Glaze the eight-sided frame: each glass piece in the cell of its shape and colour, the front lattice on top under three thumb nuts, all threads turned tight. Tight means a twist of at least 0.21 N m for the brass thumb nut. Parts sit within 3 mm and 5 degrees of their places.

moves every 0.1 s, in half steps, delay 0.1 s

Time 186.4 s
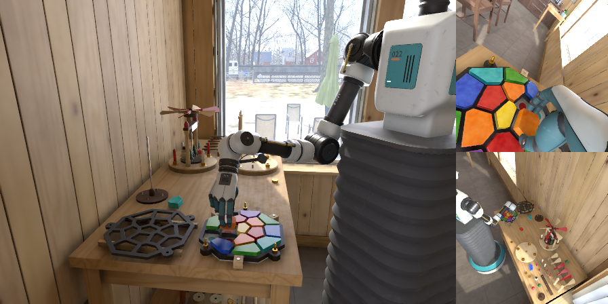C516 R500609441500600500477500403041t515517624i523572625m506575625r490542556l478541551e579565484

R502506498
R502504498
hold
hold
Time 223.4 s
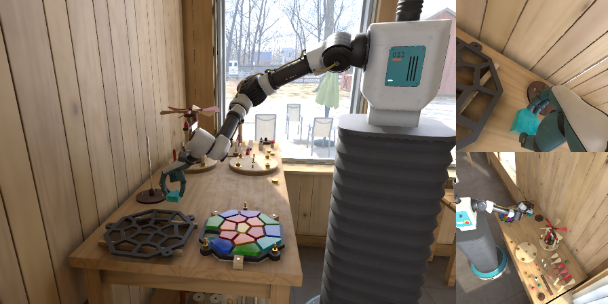C516 R451606483500600500404500529040t515518624i523573625m506573625r490540559l479540553e524520530

R508488446500456500500
R508492446500456500500r500501498l500501499
R508492448500456500500
R508492448500456500500
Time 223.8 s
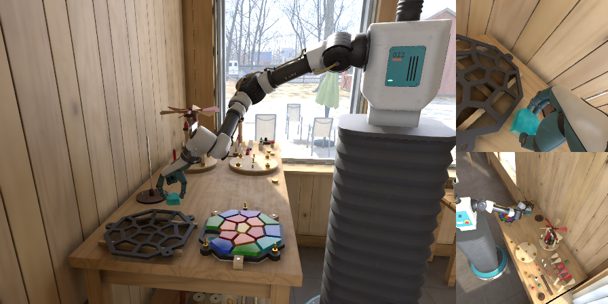C516 R452604472500600501400500497040t515518624i523573625m506573625r490542557l478541552e523519529

R506492448500456500500r499502499l500501499
R506494446500456500500
R508492446500458500500
R510492447498458500500
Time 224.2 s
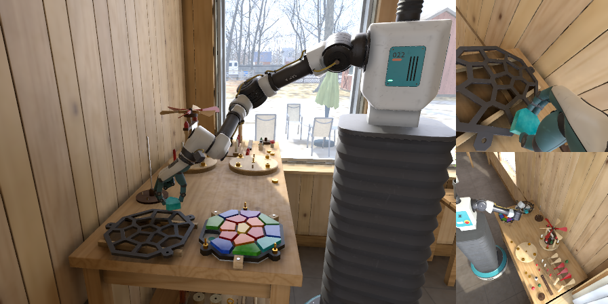C516 R453604462500600501405501469040t515518624i523573625m506573625r490543556l478542551e524523527

R510492449498456500500
R509494451500456500500
R511494453500456502500
R512492458500456502500
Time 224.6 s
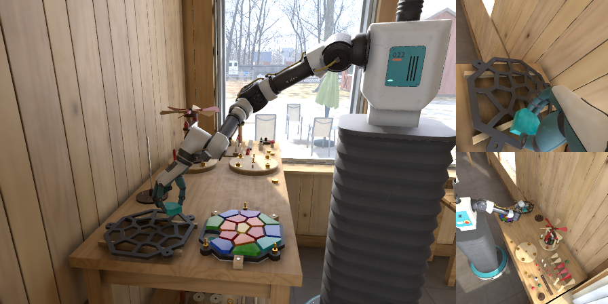C516 R454603454501600500415501447040t515518624i523573625m506573625r490543556l478542551e525526525

R513494462500456500500
R516494465500456500500
R517496469500456500500
R520496476500456500500
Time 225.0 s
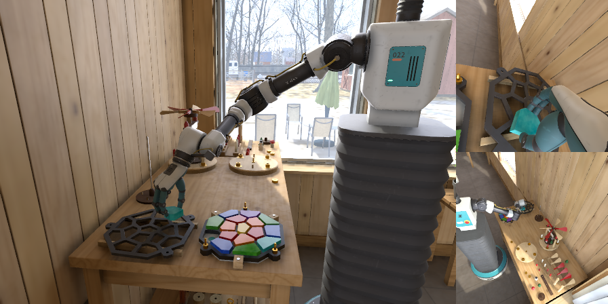C516 R456603446500600500434500425040t515518624i523573625m506573625r490543556l478542551e524528522

R519494478500456500500
R522496483500456500500
R524496485500456500500
R525496487500456500500
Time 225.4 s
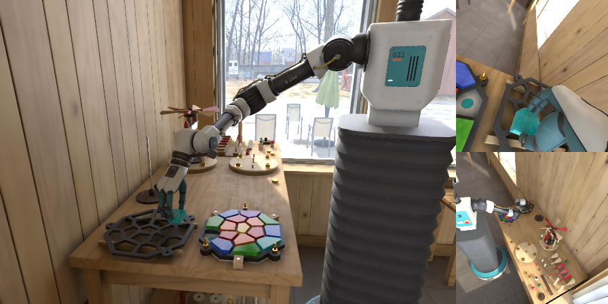C516 R460603442500600500458500409040t515518624i523573625m506573625r490543556l478542551e523528519

R527496490500456500500
R527496490500456500500
R527498490500456500500
R527498490500456500500
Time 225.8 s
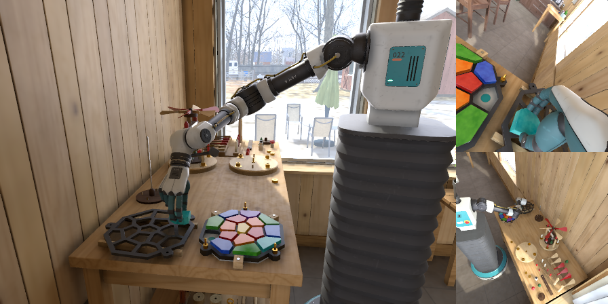C516 R465603440500600500489500401040t515518624i523573625m506573625r490543556l478542551e521528515

R527498490500456500500t499515498
R527498490500456500500
R527498490500456500500
R527498490500456500500
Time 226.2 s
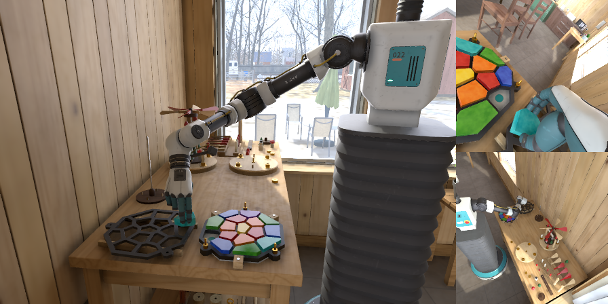C516 R469604438500600500517500402040t514518625i523573625m506573625r490543556l478542551e521531510

R527498492502456500500
R527498492502456500500t502516497
R528498492500456500500
R527496490500456500500
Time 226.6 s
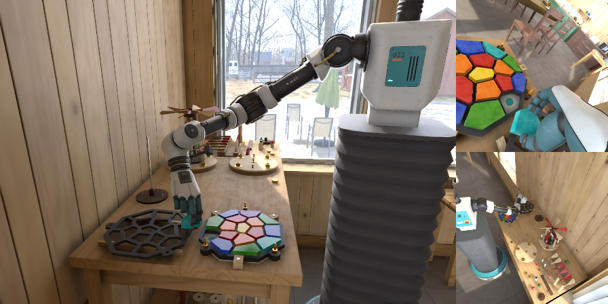C516 R473604437500600501542501409040t514518625i523573625m506573625r490543556l478542551e521533505

R527496492500456500500
R527498490500456500500
R527498490500458500500
R527498490500458500500
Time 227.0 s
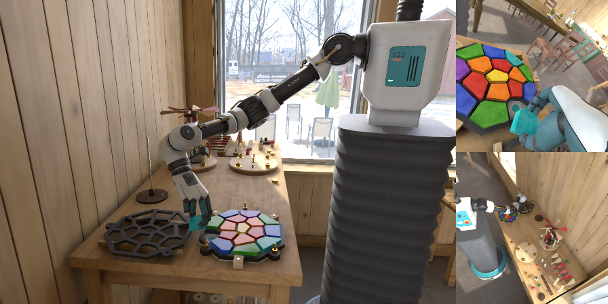C516 R478605435500600500566500425040t515518625i523573625m506573625r490543556l478542551e522536497

R527498492502456500500
R527498492500456500500
R529496490500456500500
R527496492500460500500
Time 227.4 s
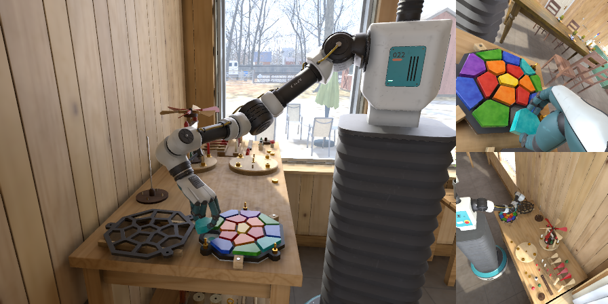C516 R482605433500600500584500446040t515518625i523573625m506573625r490543556l478542551e524539487

R524496493500462500500
R520500494502470500500
R515502495502478500500
R511502498500488500500
